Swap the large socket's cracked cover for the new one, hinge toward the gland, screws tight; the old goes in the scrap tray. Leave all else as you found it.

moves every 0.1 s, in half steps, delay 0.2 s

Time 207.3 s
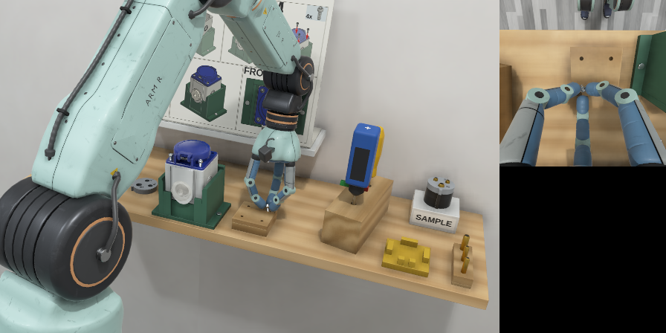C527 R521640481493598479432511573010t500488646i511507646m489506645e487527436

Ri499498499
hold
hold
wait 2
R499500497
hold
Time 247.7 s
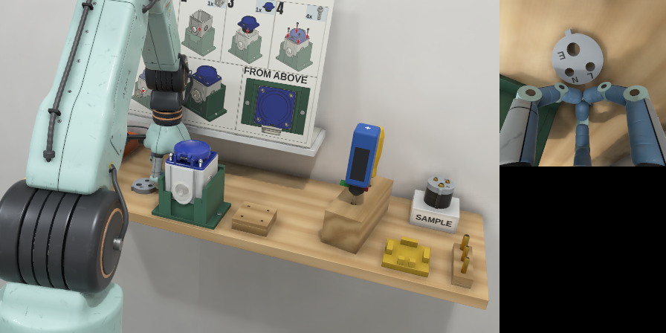C527 R468649508500600500534500594005t500490631i509505632m490505632e465528444

hold
R502500501500492500500
R501500503500484500500
R501502503500480500500
R499502502502478501500
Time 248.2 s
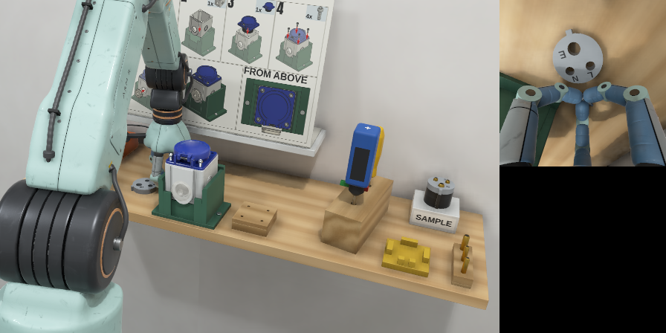C527 R468649508500600500532500595005t500490631i509505632m490505632e465528444

R499500502502478501500
R499500502500478500500
R501500503500478500500
R500500504500480500500
hold
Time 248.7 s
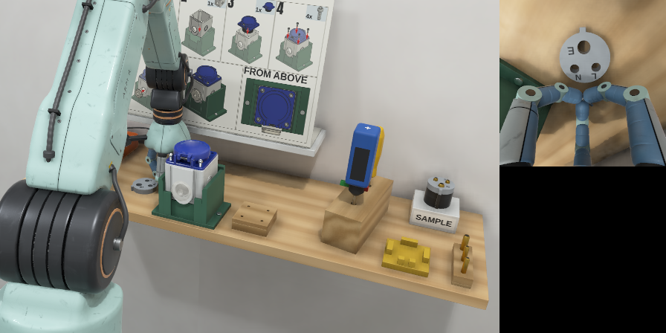C527 R468649508500600500512500599005t500490631i509505632m490505632e465528444

hold
R500500500500500500500
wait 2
R498494499
R498486499
R497480498500498500500
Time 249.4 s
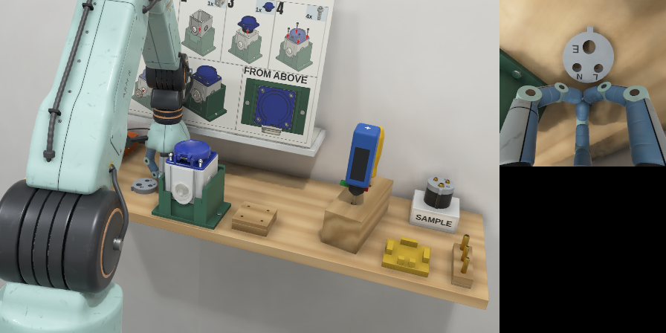C527 R468649509500600500503500600004t500490631i509505632m490505632e465528444

R495476497500496500500
R493472496500494500500
R491472495500492500500
R491474495500492500500
R493478496500494500500
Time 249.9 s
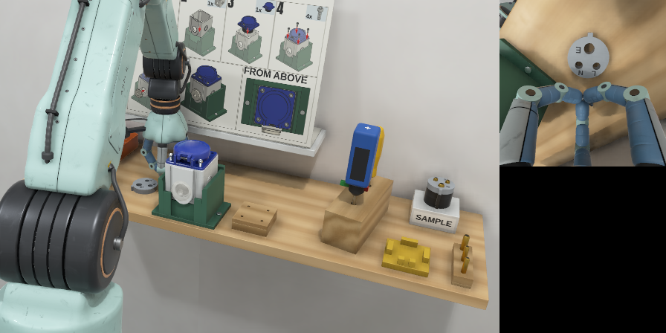C527 R466642508500600501500499600004t500490631i509505632m490505632e464525441

R498488496
hold
hold
hold
R497482498500494500500
R492464493500486500500
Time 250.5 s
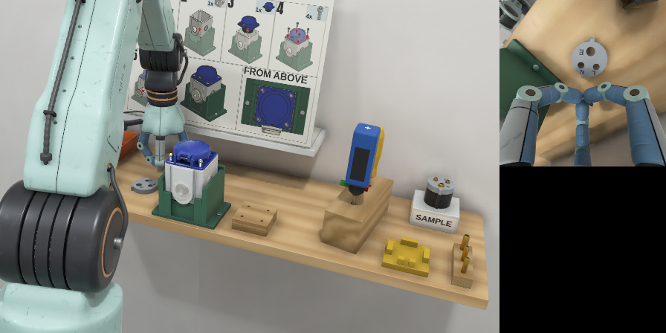C527 R465639507500600501496499600004t500490631i509505632m490505632e463523438

R490448490500480500500
R491440488500474500500
R496440491498468499500
R501446494497464501500
R506452497499464502500
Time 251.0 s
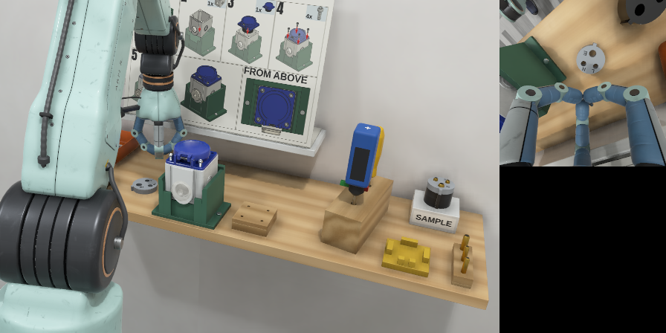C527 R463629505500600501482499598004t500490631i509505632m490505632e463518432

R511454497500464500500
R518460496500462500500
R524468495500462500500
R531476494500462500500
R534484492500462500500
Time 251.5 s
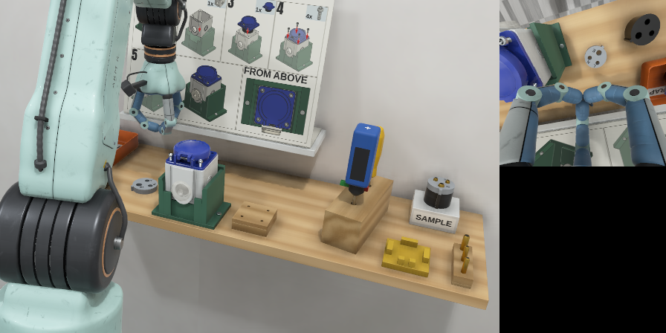C527 R466615504500600501450500586004t500490631i509505632m490505632e463514426

R543490490500462500500
R545494489498462499500
R546496487498462499500
R546498487500462500500
R546498487500462500500
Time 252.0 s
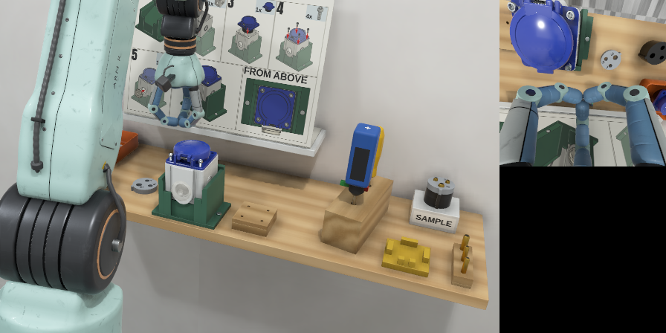C527 R476611502500600500422500563004t500490631i509505632m490505632e465513423

R546500487500462500500
R547500485500462500500
R549500482500462500500
R550500480500462500500
R551502478501462498500
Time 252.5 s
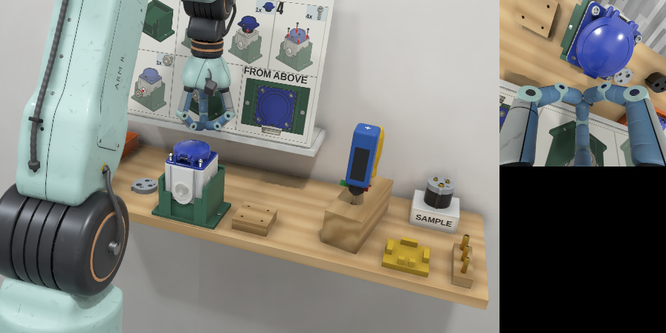C527 R489611498500600500405500532004t500490631i509505632m490505632e469513421

R552502477501462498500
R551502474500462500500
R549506475500460500500
R546510475500462500500
R541516473499462497500
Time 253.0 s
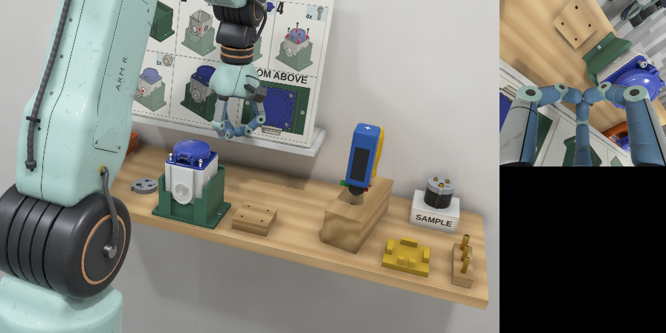C527 R503611492499600501400500496004t500490631i509505632m490505632e472512419

R536524472499462497500
R528536470500462500500
R523546467500462500500
R518554464500462500500
R511558465500464500500
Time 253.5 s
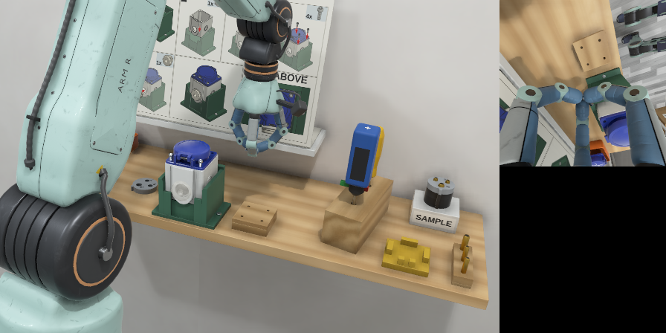C527 R513617485500600500408500461004t500490631i509505632m490505632e475513419

R506556473500472500500
R504550484501480498500
R502546492
R500540496
R499536497500500500500
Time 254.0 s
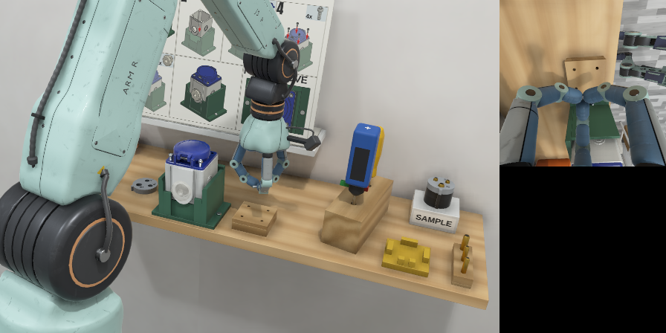C527 R516632477500600500423500436004t500490631i509505632m491505632e479515421

R500530500
R500518500
hold
hold
hold
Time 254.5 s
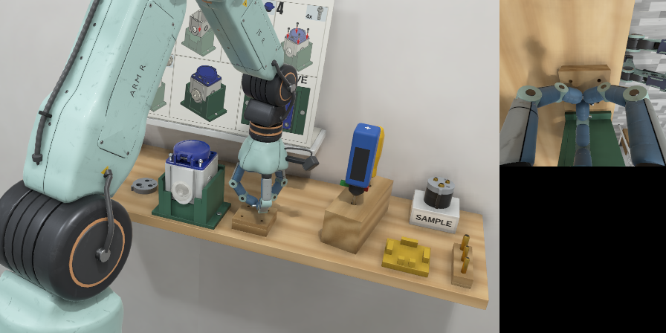C527 R517641476500600500424500435004t500490631i509505632m491505632e481517425

R500506500
R500512500
R500512500
R500510500
R500508500
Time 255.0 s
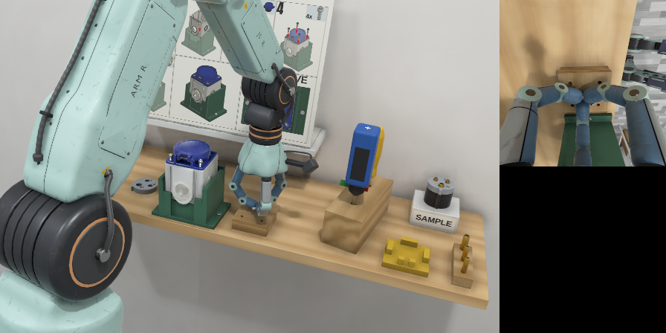C527 R517642476500600500424500435004t500490631i509505632m491505632e481518426

R500506500
hold
hold
Ri499500500m501500500
Rt500499500i501501500m499501500
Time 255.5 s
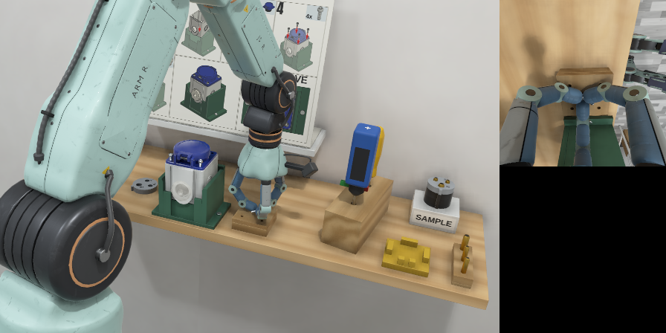C527 R516643476500600500424500435004t500490631i508505632m491505632e482519427

Rt500496500i503502500m497502500
Rt500494500i505503500m495503500
Rt500493501i507504501m493503501
Rt500494501m495502501
hold
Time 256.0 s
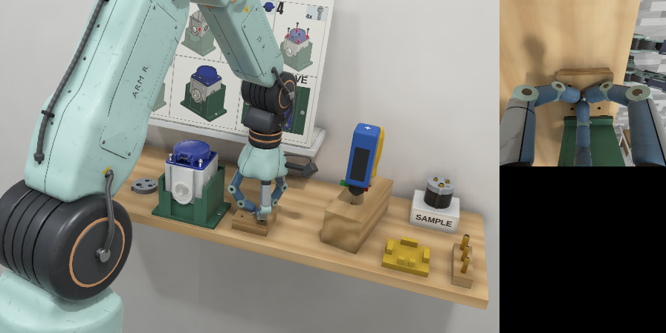C527 R517644476500600500424500435012t500486631i512507632m488508632e482519427

Rm499501500
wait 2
R500496500
R500490500
R500482500
R500476500
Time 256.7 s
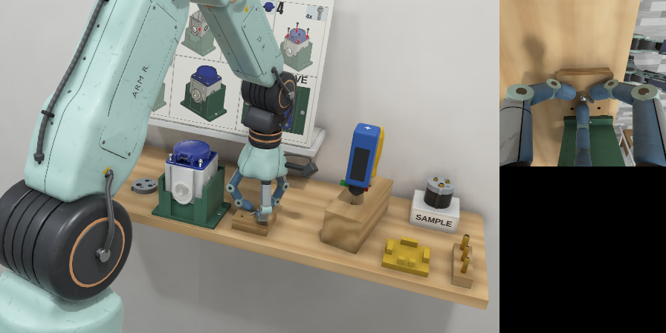C527 R517643476500600500424500435021t500481632i516509633m484509632e482519426

R500476500
R500478500
hold
hold
hold
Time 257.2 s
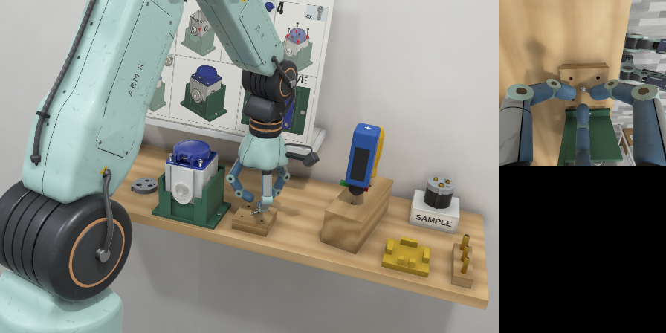C527 R516638476500600500424500435021t500481632i516509633m484510632e480516424

R499498502 B499500500
B492500500
B480500500
R500498496 B466500500
B454500501
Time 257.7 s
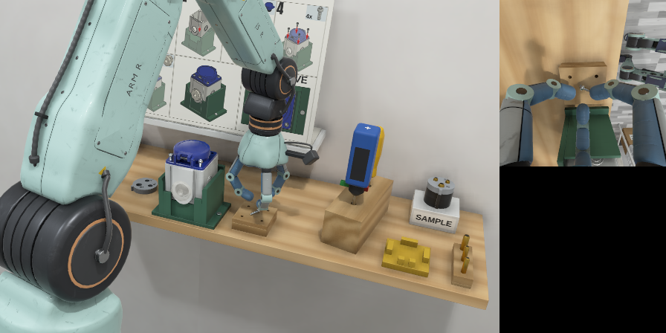C527 R516637475500600500424500435021t500481632i516509633m484510632e480516422

R498498495 B446500501
B440500501
B439500500
B441500500
B447500501
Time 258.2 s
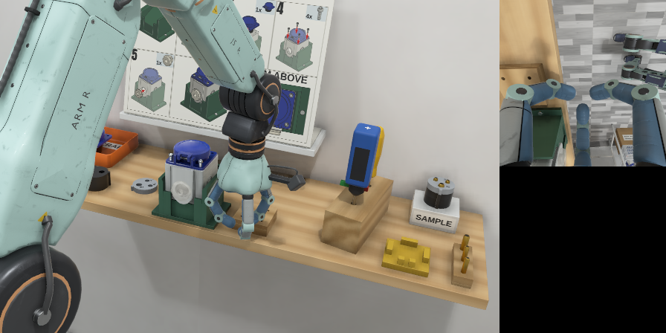C527 R507637448500600500424500435021t500481632i516509633m484510632e472516399

B456500501
B467500500
B482500500
hold
hold
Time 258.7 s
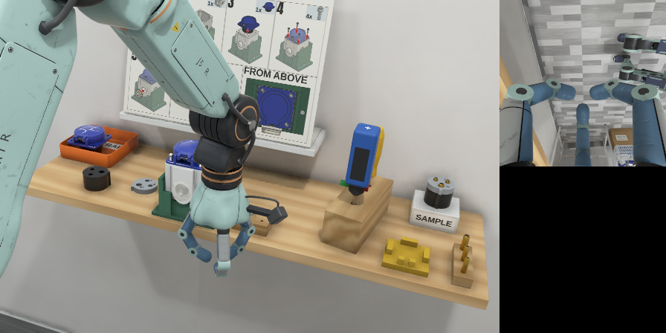C527 R500637425500600501424501435021t500481632i516509633m484510632e464516373

hold
hold
hold
hold
hold
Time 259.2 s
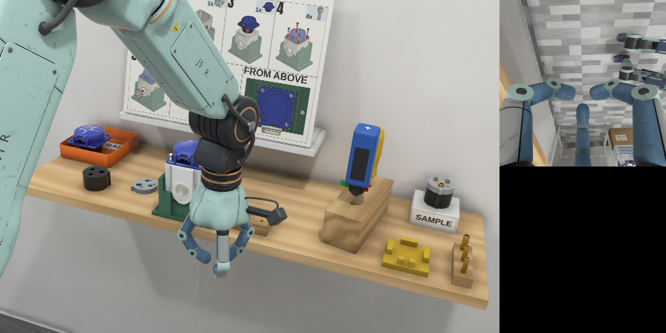C527 R500637425500600500424500435021t500481632i516509633m484510632e464516372

R503500511500512500500
R508500523500528500500
R514498540500550500500
R519498555500570500500
R522498563500578500500
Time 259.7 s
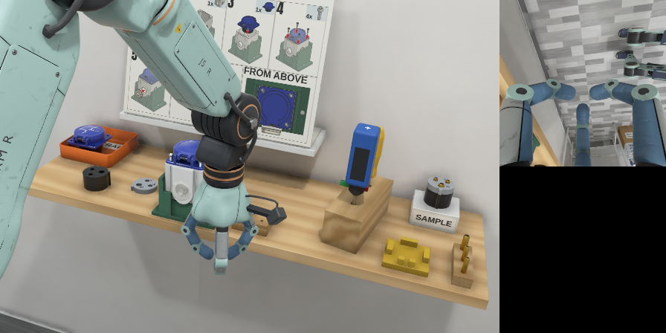C527 R501637429500600500415500447021t500481632i516509633m484510632e464517373

R522500563498580499500
R521498565498580499500
R522498566501582498500
R522498566501582498500
R522498563501580498500t500501500i499499500m501499500
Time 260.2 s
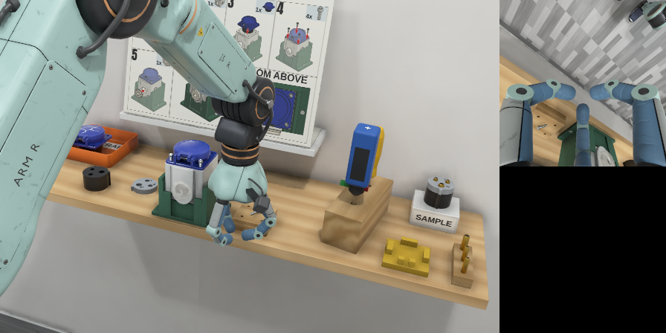C527 R506636446500600499401500517021t500481632i516509633m484510632e469525383

R522500563501580498500
R522500563500580500500
R520502558502570501500
R518504554503560499500
R515508550501554498500
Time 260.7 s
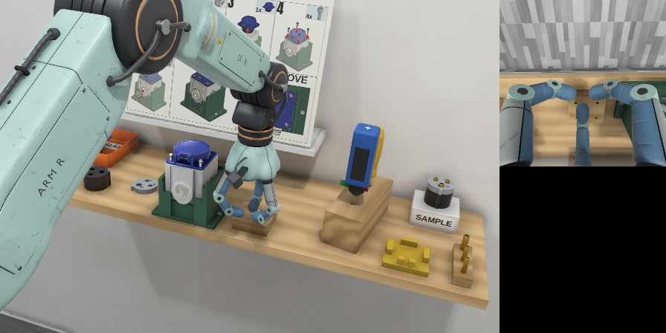C527 R512636463500600499439501580019t500482632i515509633m485509632e473537393

R515512550500552500500
R515512546500546500500
R512510535501536498500
R507506520503522499500
hold
